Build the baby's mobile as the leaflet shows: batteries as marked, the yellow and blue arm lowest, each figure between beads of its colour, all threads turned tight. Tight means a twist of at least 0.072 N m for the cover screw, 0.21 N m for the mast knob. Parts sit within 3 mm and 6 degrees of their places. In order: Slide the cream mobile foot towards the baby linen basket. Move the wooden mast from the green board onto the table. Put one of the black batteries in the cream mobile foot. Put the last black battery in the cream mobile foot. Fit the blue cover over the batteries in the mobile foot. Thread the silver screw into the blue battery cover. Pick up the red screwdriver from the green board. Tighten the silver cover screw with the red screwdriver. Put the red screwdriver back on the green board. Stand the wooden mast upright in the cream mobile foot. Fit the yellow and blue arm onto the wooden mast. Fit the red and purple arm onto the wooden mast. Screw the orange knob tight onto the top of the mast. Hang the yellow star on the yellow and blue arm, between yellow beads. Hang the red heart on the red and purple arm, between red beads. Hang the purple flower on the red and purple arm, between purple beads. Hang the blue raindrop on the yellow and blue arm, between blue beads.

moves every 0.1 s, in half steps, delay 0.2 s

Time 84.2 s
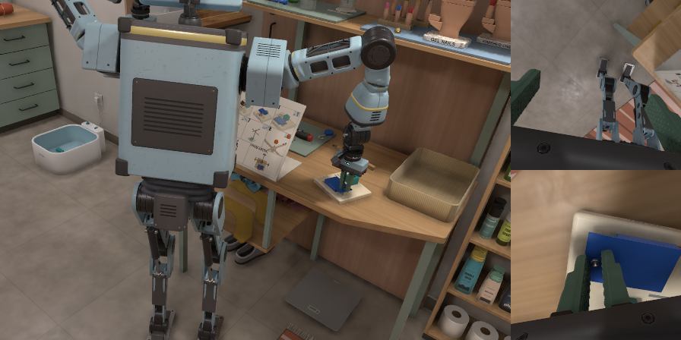C531 R598711575500600500418500557011e596580561 L402635674500600500600500491110e344562627

R500500500500504500497
R500500500500524500500
R500500500500548500500
R500500500500576500500
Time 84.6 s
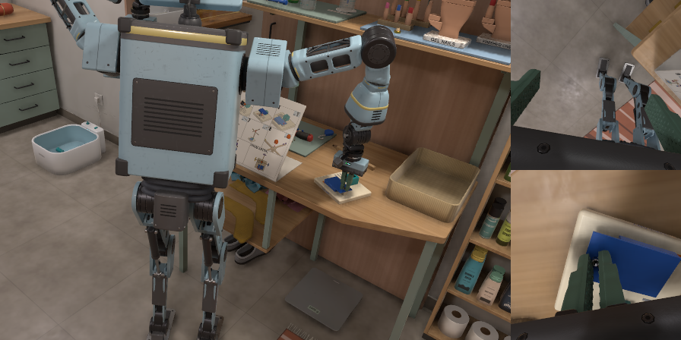C531 R599711575500600500416500554008e596580561 L402635674500600499600500491110e344562627

R500500500501600498500e492514445
R500500500503612499500
R500500500503614499500
R500502500502616501500
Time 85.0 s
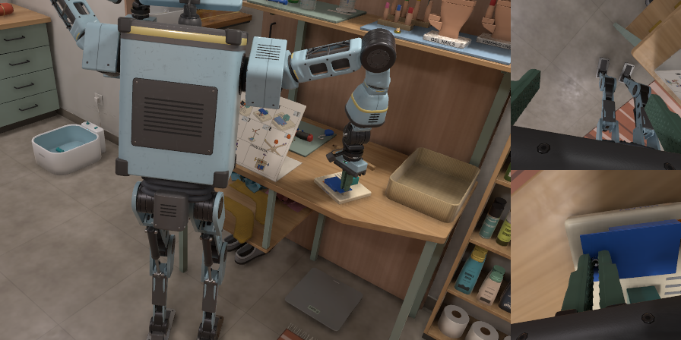C531 R599711575501600500462500593008e595582552 L402635674500600499600500491110e344562627

R500502500502616501500e489518458
R500502500502614501500
R500502500503614499500
R500502500501616498500e488520462
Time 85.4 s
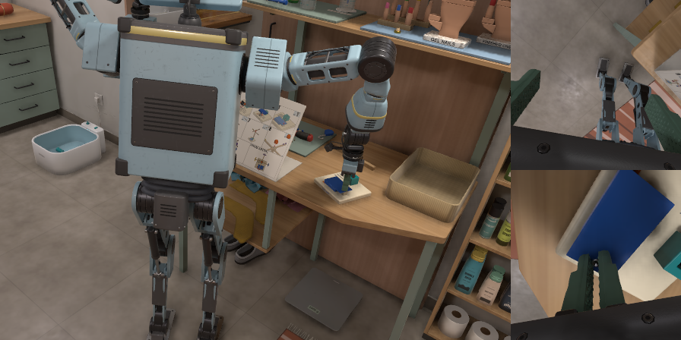C531 R599711575500600500546500589008e593586543 L402635674500600499600500491110e344562627

R500502500500616500500
R500502500503614499500
R500502500503614499500e488522466
R500502500503616499500
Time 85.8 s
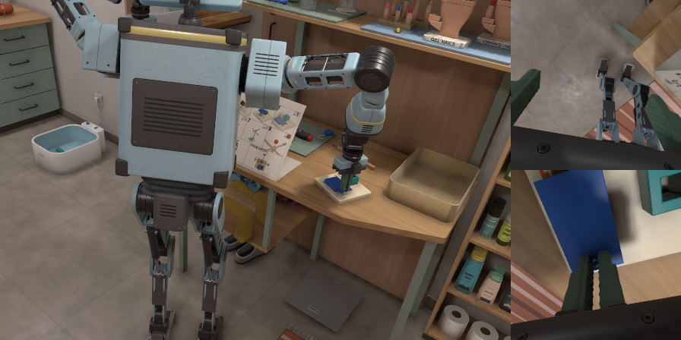C531 R599711575500600499597500523008e590590536 L402635674500600499600500491110e344562627

R500502500502614501500
R500502500500616500500e488524471
R501502498501616498500
R501502498501614498500
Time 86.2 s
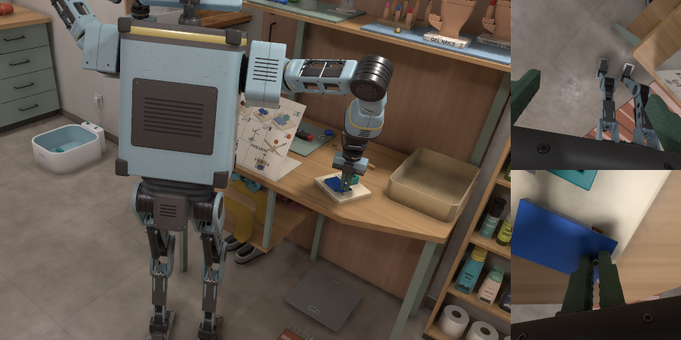C531 R599711575500600500587500451008e588593531 L402635674500600499600500491110e344562627

R499502497501614498500e485528472
R499502497500616500500
R499502497502616501500e484530473
R499502497501616498500
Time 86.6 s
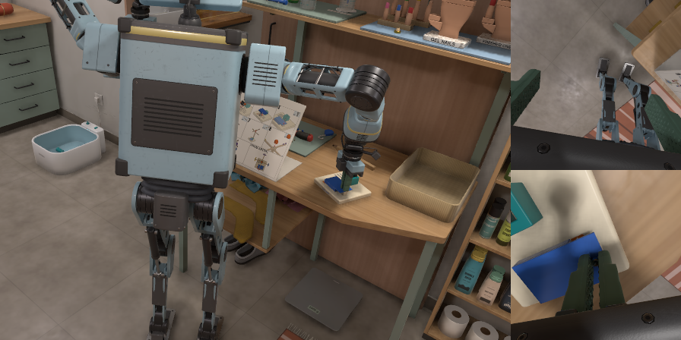C531 R599711575500600500520500402008e585599525 L402635674500600499600500491110e344562627

R499502497501612498500e483532475
R499504497500592500500e491518487
R499504497500568500500e502498504
R499504497500540500500
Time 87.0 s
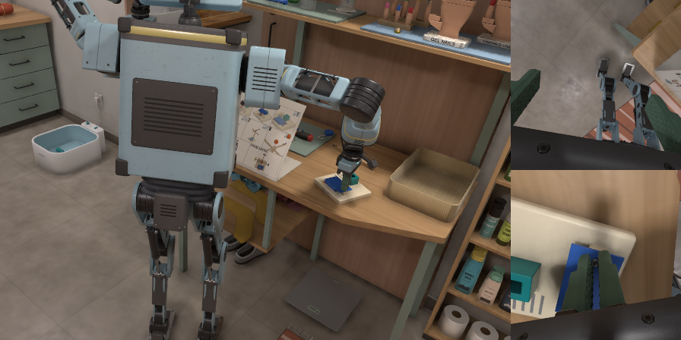C531 R599711575500600501433500426008e581606519 L402635674500600499600500491110e344562627

hold
hold
hold
R499502497500498500507
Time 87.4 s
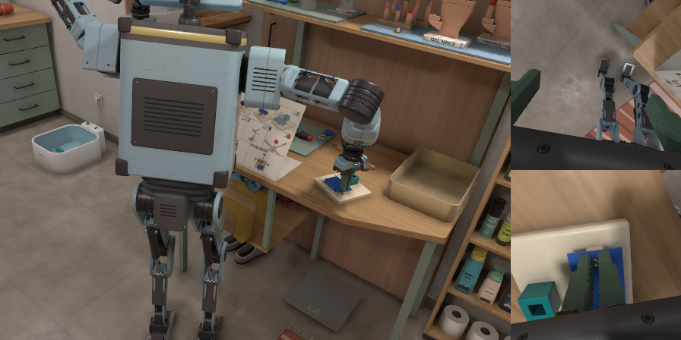C531 R599711575500600501417500445008e582605519 L402635674500600499600500491110e344562627

hold
hold
hold
R499504497498496499500
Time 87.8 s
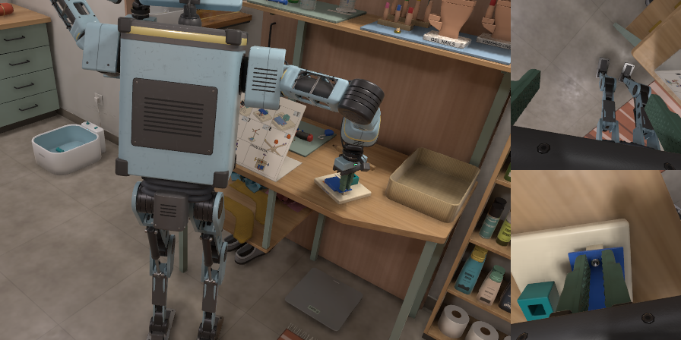C531 R599711575500600501417500445015e581605519 L402635674500600499600500491110e344562627

R499502497498478499500
R499502497497454501500
R502504497497422501500
R502502497500396500500e516474524
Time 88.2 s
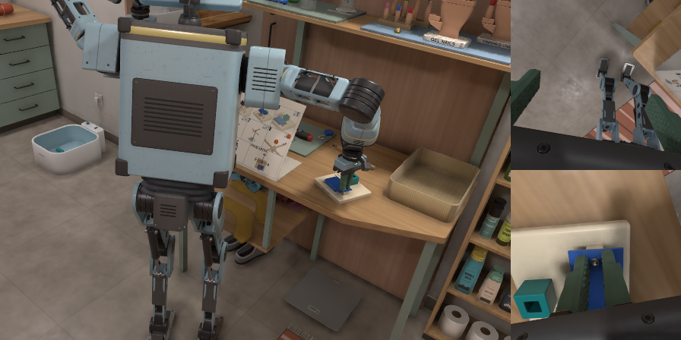C531 R598711575500600500426500432015e583603521 L402635674500600499600500491110e344562627

R503502495498386499500
R504502498498382499500e516474527
R503502499498382499500
R503502499498382499500e513476527
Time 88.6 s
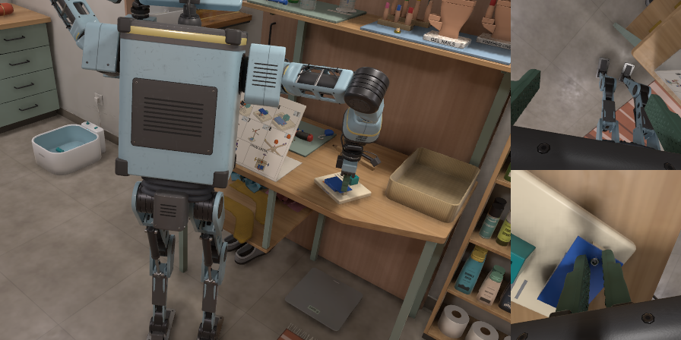C531 R598711575500600500497500400015e586598526 L402635674500600499600500491110e344562627

R498502499497384501500
R499502497497384501500e514478530
R498502499497382501500
R499502497497382501500
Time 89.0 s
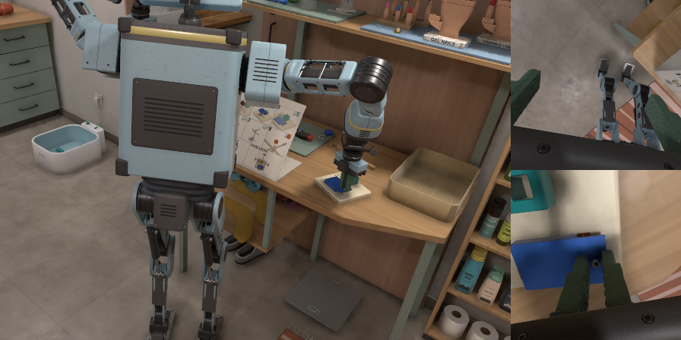C531 R599711575500600500566500425015e588594531 L402635674500600499600500491110e344562627

R498502499497384501500e511482531
R501502498500384500500
R499502497500384500500
R499502497498384499500e512484534
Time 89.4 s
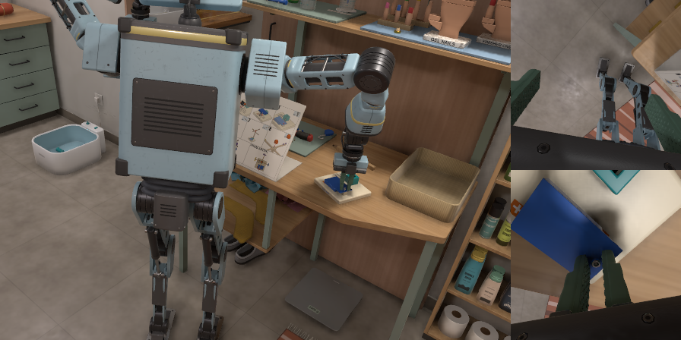C531 R599711575500600500600500502015e591589537 L402635674500600499600500491110e344562627

R500502500497384501500
R503502499497384501500
R503502499498386499500
R500502500498384499500e508488536
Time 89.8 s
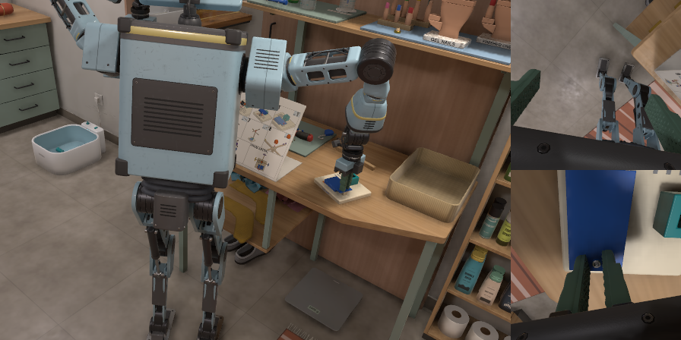C531 R598711575500600500564500577015e593585545 L402635674500600500600500491110e344562627

R501502498498384499500
R503502499498384499500
R503502499498386499500
R500502500498388499500
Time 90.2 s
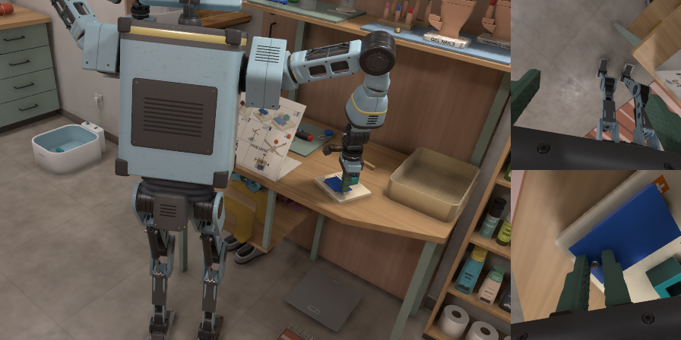C531 R598711575500600500473500596015e596581556 L402635674500600500600500491110e344562627

R498502499497406501500
R498502499497430501496
R498502499500462500500
R499502497500488500497
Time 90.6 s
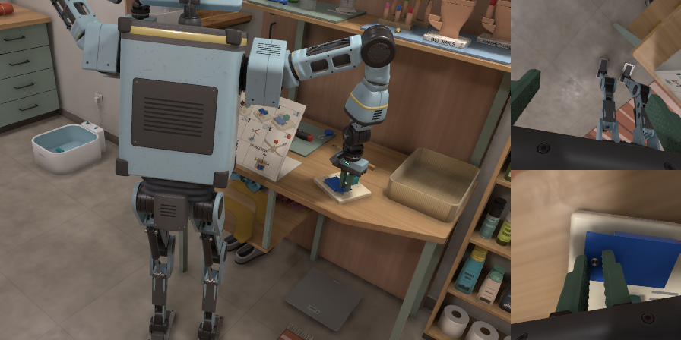C531 R598711575500600500418500557012e597580565 L402635674500600499600500491110e344562627

hold
R498502499500500500497
hold
R501502498500504500500
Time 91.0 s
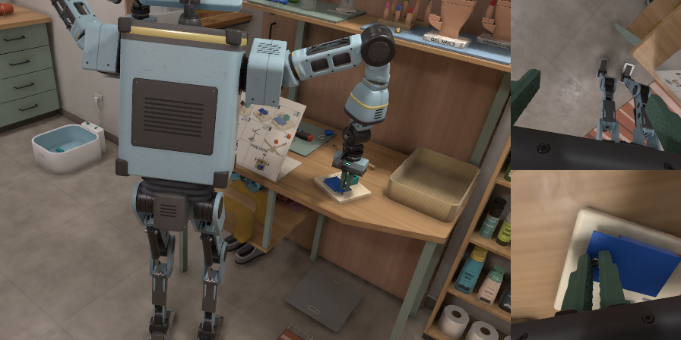C531 R598711575500600501414500551008e597580565 L402635674500600499600500491110e344562627

R501502498499524502500
R501502498500548500500
R501502498500578500500
R501502498500604500500
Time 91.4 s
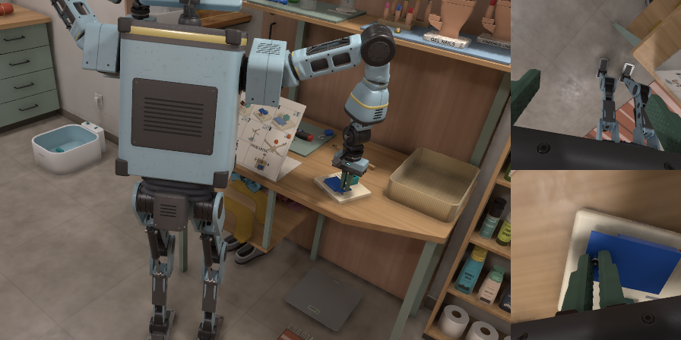C531 R599711575500600500420500560008e597580565 L402635674500600499600500491110e344562627

R498502499500616500500
R498502499500618500500
R498502499503620499500e490518441
R500502500503620499500
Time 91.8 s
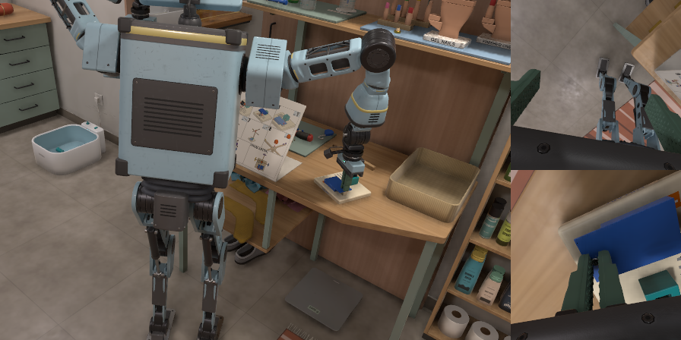C531 R599711575500600500481500598008e596581557 L402635674500600499600500491110e344562627

R500502500502620501500
R500502500502620501500e490520456
R499502502501618498500
R499502502501618498500
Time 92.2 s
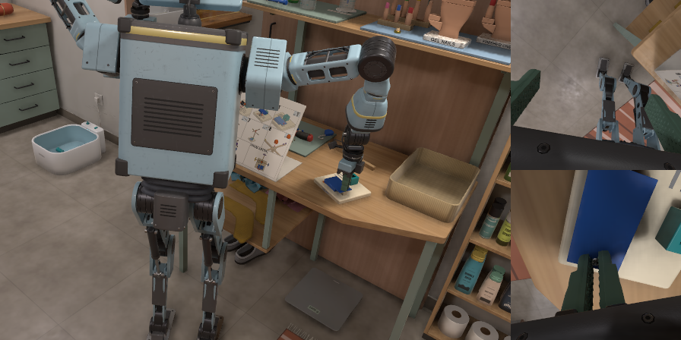C531 R599711575500600500562500578008e594584547 L402635674500600499600500491110e344562627

R500502500503618499500
R502502501503620499500e487524461
R502502501503620499500
R502502501501618498500
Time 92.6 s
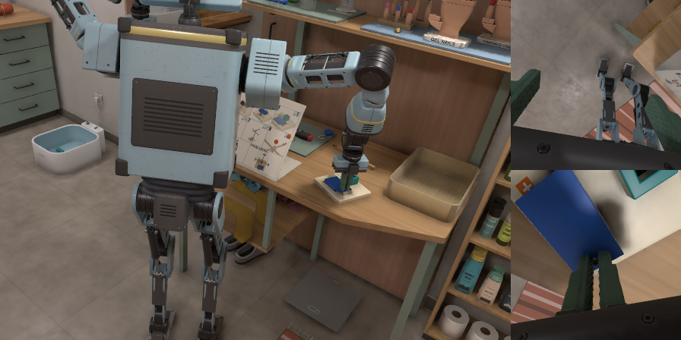C531 R598711575500600500600500493008e591589537 L402635674500600499600500491110e344562627

R502502501501618498500e487524468
R502502501501618498500
R503502499503618499500
R503502499503620499500e485528467
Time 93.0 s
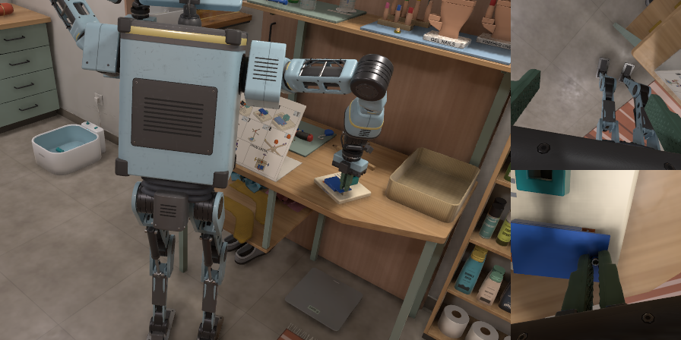C531 R598711575500600500560500420008e588594531 L402635674500600499600500491110e344562627

R503502499501618498500
R504502498501618498500e483532470
R504502498500618500500
R502502497500614500500e482532472
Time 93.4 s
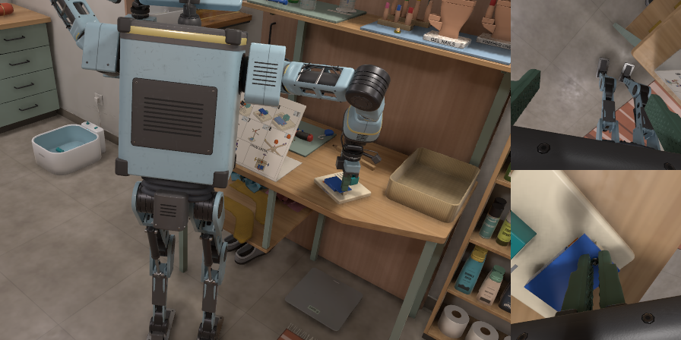C531 R598711575499600500489500401008e586598526 L402635674500600499600500491110e344562627

R502502497501596498500
R502502497499572497500
R503502495498540499500
R502502494500516500500
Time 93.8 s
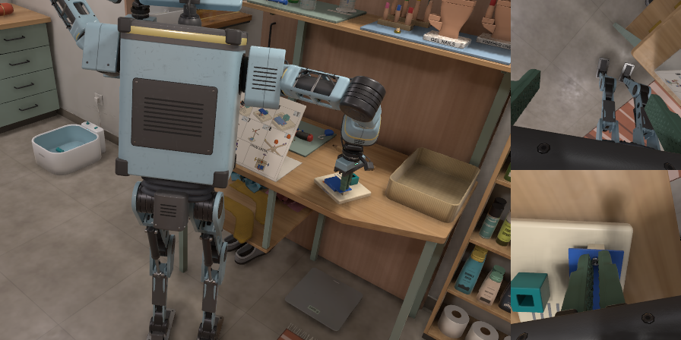C531 R598711575500600501424500435008e582604520 L402635674500600499600500491110e344562627

hold
hold
R500504496498502499507
hold
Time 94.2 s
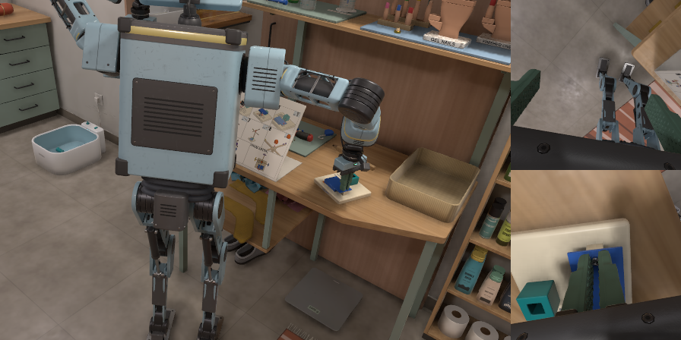C531 R598711575500600501417500444008e582605519 L402635674500600499600500491110e344562627

R500504496
hold
R500504496499490502500
R500502496499468502500
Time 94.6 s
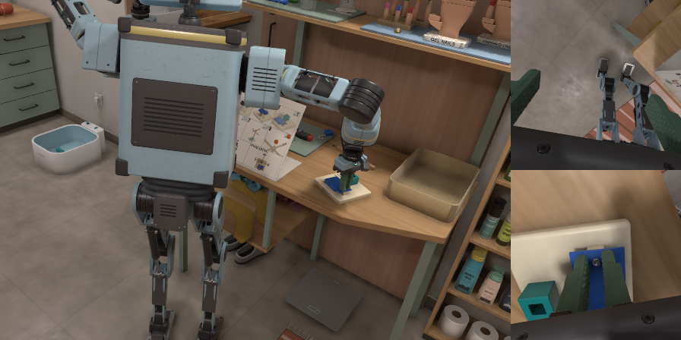C531 R599711575500600501417501444015e582605520 L402635674500600499600500491110e344562627

R499502497498440499500e507488511
R498502499498410499500
R499502497498392499500e516476524
R501502498497386501500
